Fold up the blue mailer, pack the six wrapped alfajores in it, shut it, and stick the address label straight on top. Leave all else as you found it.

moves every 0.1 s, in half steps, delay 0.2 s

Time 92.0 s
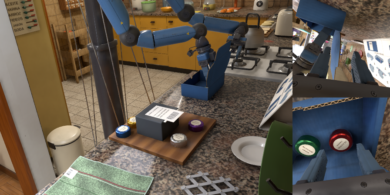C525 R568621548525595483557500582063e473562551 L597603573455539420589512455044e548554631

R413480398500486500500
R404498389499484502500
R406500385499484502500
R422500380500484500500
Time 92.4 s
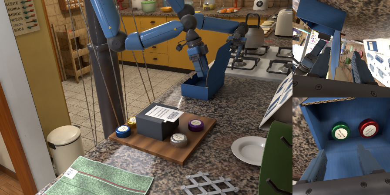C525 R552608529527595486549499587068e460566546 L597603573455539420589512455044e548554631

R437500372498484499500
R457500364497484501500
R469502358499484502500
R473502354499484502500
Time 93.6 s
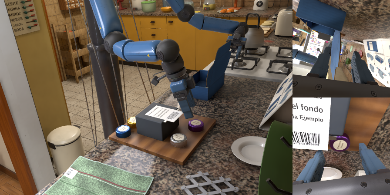C525 R528614455530595493526499597072e460562522 L597603573455539420589512455044e548554631

hold
R509530496
R519558494500500500497
R521562495
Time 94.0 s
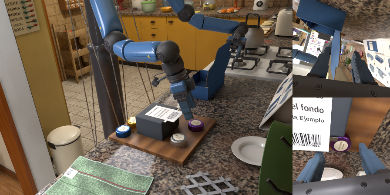C525 R528614455530595492526499597072e460562522 L597603573455539420589512455044e548554631

R516550495
R508526497500500500497
R502506501
R499500502498500499497
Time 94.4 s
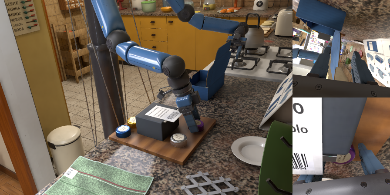C525 R532626453530595493526499597069e464561519 L597603573455539420589512455044e548554631

hold
R498498499500500500497
hold
R500500500500500500497
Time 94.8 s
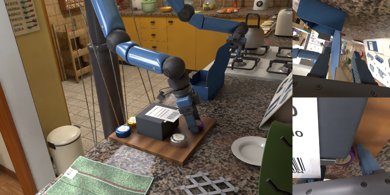C525 R532627454530595492526500597060e464560519 L597603573455539420589511455044e548554631

hold
R499500502500500500497
hold
R500500500500500500497
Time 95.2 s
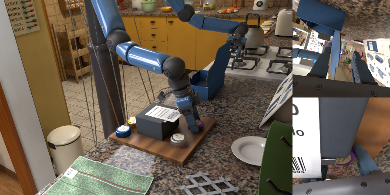C525 R532627453530595492526500597057e464560519 L597603573455539420589512455044e548554631

hold
hold
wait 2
R500456500
R501418507
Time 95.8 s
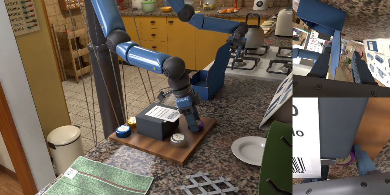C525 R532627454530595492526500597053e464560519 L597603573455539420589511455044e548554631

R505416547500504500500
R508434594500510500500
R513462625500514500500
R513486641502518501500
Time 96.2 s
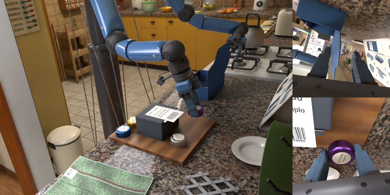C525 R532614457530595492527500596053e462562523 L597603573454539420589512455044e548554631

R513498646502520501500
R514500644500518500500
R516500645500518500500
R523500644502518501500
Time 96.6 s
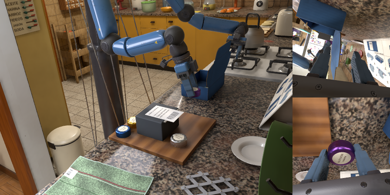C525 R536609490528595487541500591053e454567538 L597603573455539420589512455044e548554631

R536502642503518499500
R547504636501518498500
R552502627500514500500
R550502617
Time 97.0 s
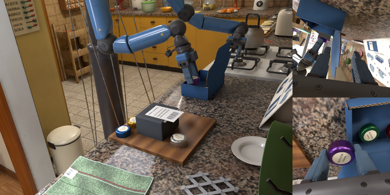C525 R542610521526595483553500585053e449568546 L597602573455539420589511455044e548554631

R541502595503502499500
R528502568
R513500536
R503498513
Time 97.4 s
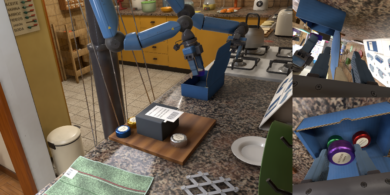C525 R551610544525595482557500582053e457567549 L597603573455539420589512455044e548554631

hold
hold
R500528500
R502558501
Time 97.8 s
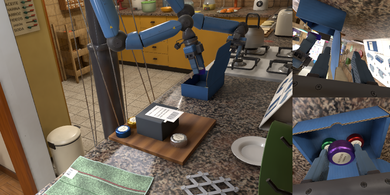C525 R552610547525595482557500582053e459566549 L597603573455539420589511455044e548554631

R500570500
R498566499
R498556499
R499540502
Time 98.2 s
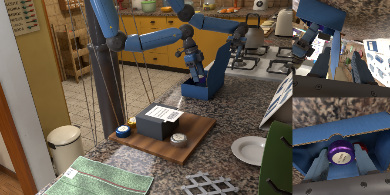C525 R553622547525595483557500582053e458566549 L597603573455539420589512455044e548554631

R499520502
R500506500500500500510
hold
R500498500
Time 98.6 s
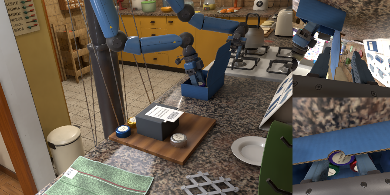C525 R553630547525595483557500582053e458566549 L597603573455539420589512455044e548554631

hold
hold
hold
hold
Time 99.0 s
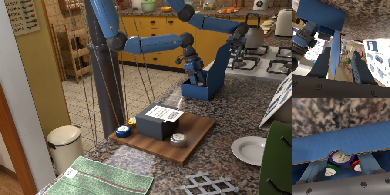C525 R553630547525595483557500582063e459566549 L597603573455539420589512455044e548554631

hold
R500456500
R496410498
R487386487500498500500
R469386469500494500500
R439424435500486500500
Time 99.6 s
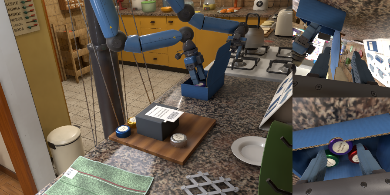C525 R553623547526595483557500582063e458567549 L597603573455539420589512455044e548554631

R412470408499480502509
R399494395499476502500
R396498391500474500500
R396500391500474500500
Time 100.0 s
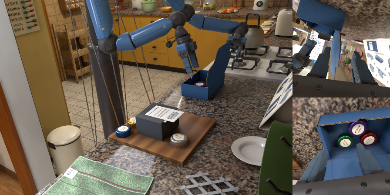C525 R540604534527595485549500587063e447568547 L597603573454539420589512455044e548554631

R397500394497474501500
R398500397497474501500
R399500395499474502500
R398500392499474502500
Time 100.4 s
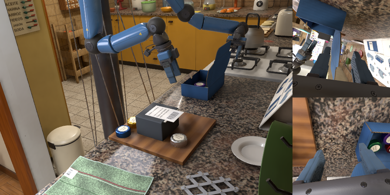C525 R518604510530595491530499595072e432568552 L596602573455539420589511455044e548554631

R396502391499474502500
R395502393497474501500
R397500394497476501500
R397500394499478502500
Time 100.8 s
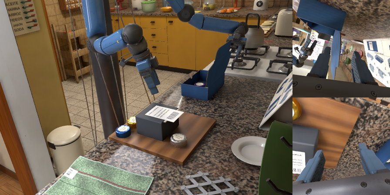C525 R499604490531595497513499599072e436568554 L597603573455539420589511455044e548554631

R397502394499480502500
R403510399499488502500
R416522413
R448540447
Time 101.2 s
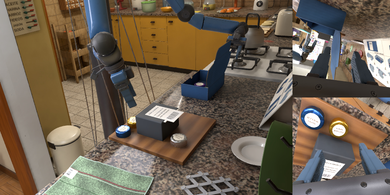C525 R474604464532595503493500600072e442568539 L597603573455539420589512455044e548554631

R479552480
R495536497
hold
hold
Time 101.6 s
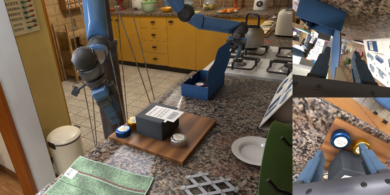C525 R462612452531595504491499600072e441566529 L597603573455539420589512455044e548554631

hold
R509532500
R519560503500500500497
R521562504
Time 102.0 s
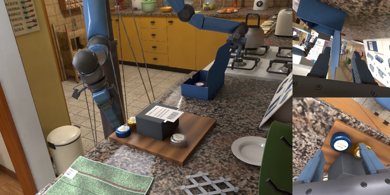C525 R462614452531595503491500600072e441566530 L597603573455539420589512455044e548554631

R517548502
R510526503500500500497
R502508501
R498500499498500499497
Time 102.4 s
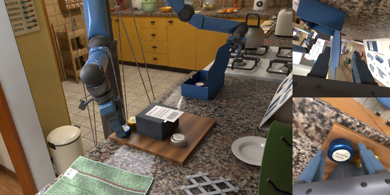C525 R466626452531595503491499600069e442566530 L597603573455539420589512455044e548554631

hold
R499500502500500500497
hold
R500498500500500500497
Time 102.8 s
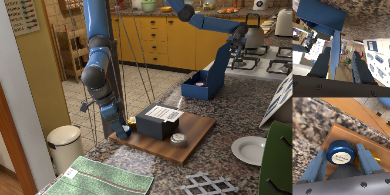C525 R466627452531595503491500600063e442567530 L597603573455539420589512455044e548554631

hold
R500500500500500500497
hold
R500500500500500500497
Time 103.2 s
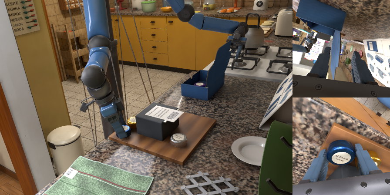C525 R466627452531595503491500600057e442567530 L597603573455539420589512455044e548554631

hold
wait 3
R500454500
R504408502
R517386515500504500500
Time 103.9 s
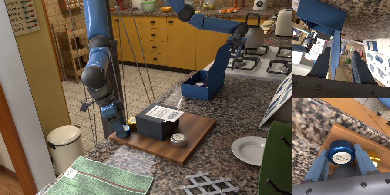C525 R466627452531595503491500600053e442567530 L597603573455539420589512455044e548554631

R539386533500508500500
R571426563500518500500
R601472587502526501500
R613494600503528499500
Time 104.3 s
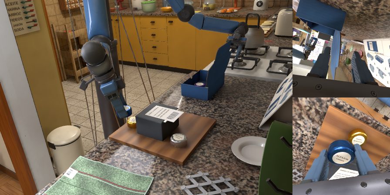C525 R470605456531595501494500600053e442567532 L597603573455539420589512455044e548554631

R615498601501528498500
R613498600501528498500
R613498600501530498500
R613500600501530498500
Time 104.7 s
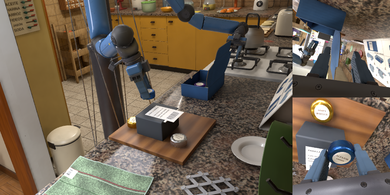C525 R494601476530595495515500599053e441568547 L597603573455539420589512455044e548554631

R615500601501528498500
R616498599501528498500
R615498601501528498500
R615498601501528498500
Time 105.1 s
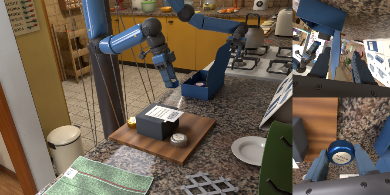C525 R515601495528595490534500594053e439568548 L597603573455539420589511455044e548554631

R613500600501526498500
R609504595502516496500
R595514586501506498500
R560534555
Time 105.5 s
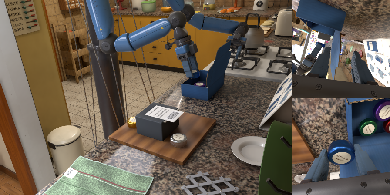C525 R540601517525595483553501585053e453567545 L597603573455539420589512455044e548554631

R526548524501500498500
R505536507
R499512502
hold
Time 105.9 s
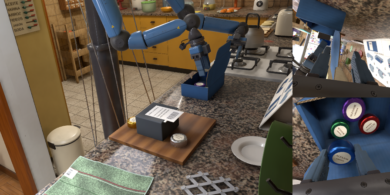C525 R557609532524595482557501582053e463565546 L597603573455539420589512455044e548554631

hold
R502532501
R500562500
R498564499
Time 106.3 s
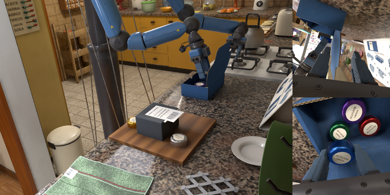C525 R557610532525595482557500582053e463565546 L597603573455539420589511455044e548554631

R500548500
R499526502
R499506502501500498510
hold
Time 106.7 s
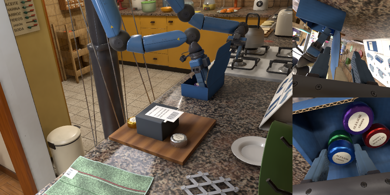C525 R557623532525595482557500582053e462566546 L597603573455539420589512455044e548554631

hold
hold
hold
hold
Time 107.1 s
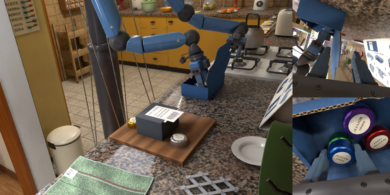C525 R557624532526595483557499582054e462566546 L597603573455539420589512455044e548554631

hold
hold
R500456500
R494414495
R466406474500496500500
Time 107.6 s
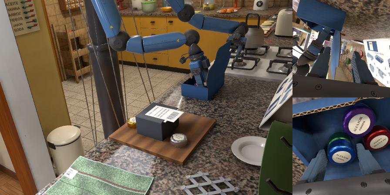C525 R557623532525595483557499582063e462566546 L597603573455539420589512455044e548554631

R433422450499492502509
R404454429499490502500
R386484415500486500500
R378498409500484500500
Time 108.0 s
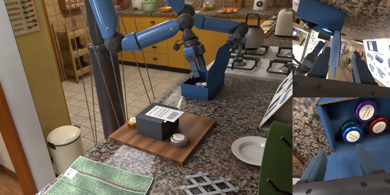C525 R547604525526595484554500584063e456567546 L597603573454539420589512455044e548554631

R378500409499484502500
R379502412499484502500
R381502413497484501500
R381500413497484501500
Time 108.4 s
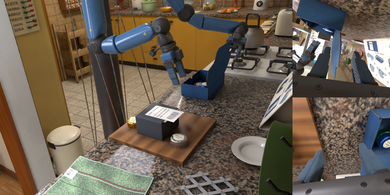C525 R524604507528595487545499589072e438568549 L596602573455539420589511455044e548554631

R379500412499484502500
R378500409499484502500
R380504410499486502500
R388512416499492502500
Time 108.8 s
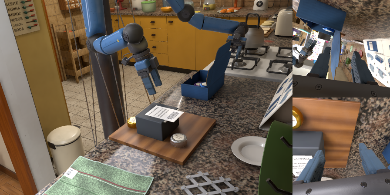C525 R495604486530595491531499595072e434568556 L597603573455539420589511455044e548554631

R402522428499496502500
R438540455
R475554483
R492538498
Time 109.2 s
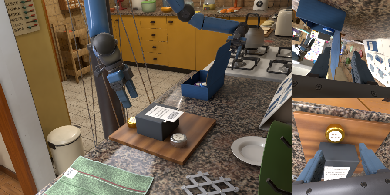C525 R473607469531595493526499597072e440568551 L597603573455539420589512455044e548554631

hold
hold
R500500500
R501506498
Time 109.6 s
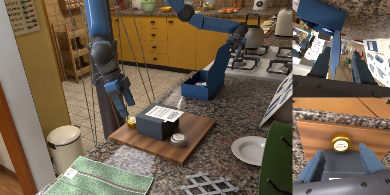C525 R471614468530595493526499597072e440568550 L597603573455539420589512455044e548554631

R508530497
R518556496500500500497
R521560495
R516548495
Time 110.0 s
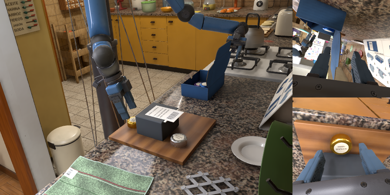C525 R473618468530595493526499597072e440568550 L597603573455539420589511455044e548554631

R507526499
R502508501
R500500500498500499497
hold
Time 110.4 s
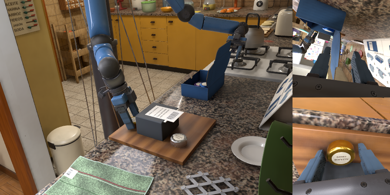C525 R476627467530595493526499597069e440568549 L597603573455539420589512455044e548554631

R499498502500500500497
hold
R500500500500500500497
hold
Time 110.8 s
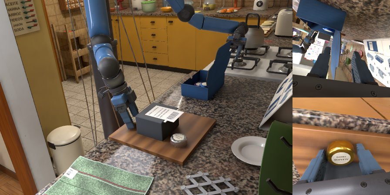C525 R476627467530595492526500597063e440568549 L597603573455539420589511455044e548554631

R500500500500500500497
hold
R500500500500500500497
hold
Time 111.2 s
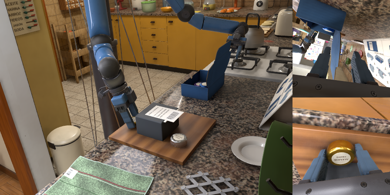C525 R476627467530595492526500597057e440568550 L597603573455539420589512455044e548554631

R500500500500500500497
hold
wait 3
R500458500
R502416501
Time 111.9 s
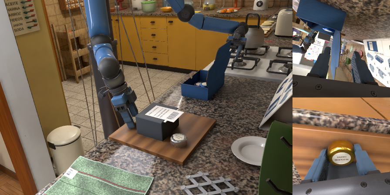C525 R476627467530595492526500597053e440568549 L597603573455539420589512455044e548554631

R509392509
R525388522502502501500
R558422550502508501500
R589464577500512500500
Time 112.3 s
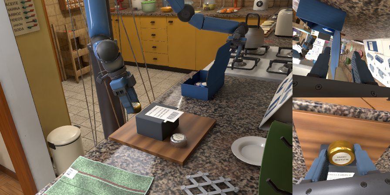C525 R477612468530595492526500597053e440568549 L597603573455539420589512455044e548554631

R604488591501512498500
R605496594501512498500
R605498594501512498500
R605500594501512498500
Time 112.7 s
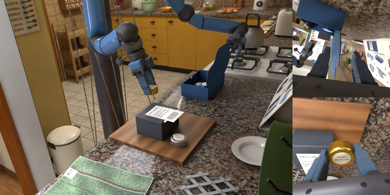C525 R496601485528595489534500594053e437568554 L597603573455539420589512455044e548554631

R606500592501514498500
R606500592501514498500
R608498593501512498500
R607498595501512498500
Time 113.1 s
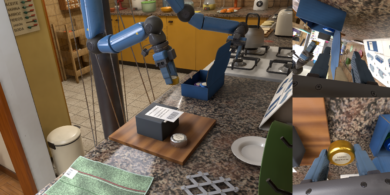C525 R519602505527595486544501590053e435568551 L597603573455539420589511455044e548554631

R607498595501512498500
R608498593501512498500
R606498592501512498500
R603500593503510499500
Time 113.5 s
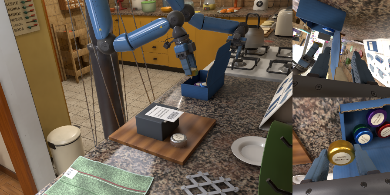C525 R542601525526595483552501585053e448568546 L597603573455539420589512455044e548554631

R597508587
R584518574501502498500
R551536546
R520546519
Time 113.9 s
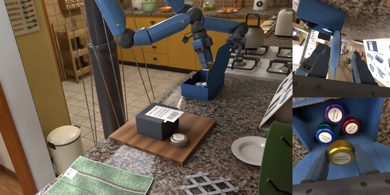C525 R564603544525595482557500582053e469564549 L597603573455539420589512455044e548554631

R503532504
hold
hold
hold
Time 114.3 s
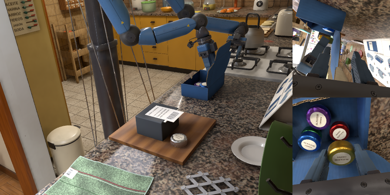C525 R568610548525595482558500582053e474562551 L597603573455539420589512455044e548554631

R502532501
R502562501
R500564500
R497548501
